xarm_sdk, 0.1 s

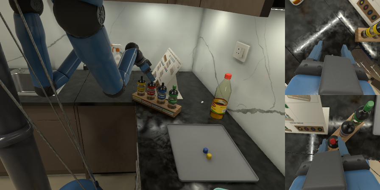R 622 15 186, 51 -27 -82, -46 -89 1, 36. L 480 308 183, 62 0 -79, 0 -100 0, 64. Base. Camera -138 -650 616, 63 61 -48, 71 -70 5
right.set_servo_cartesian([621.7, 15.0, 186.1, 179.4, -35.3, -27.0])
right.set_gripper_position(321)
left.set_servo_cartesian([479.9, 307.9, 183.3, 179.7, -38.1, 0.3])
left.set_gripper_position(580)
base.move(0.0, 0.0, 0.0)

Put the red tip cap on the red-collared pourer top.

right.set_servo_cartesian([621.3, 14.8, 185.6, 179.4, -35.3, -27.0])
left.set_servo_cartesian([479.9, 307.8, 183.4, 179.7, -38.1, 0.3])
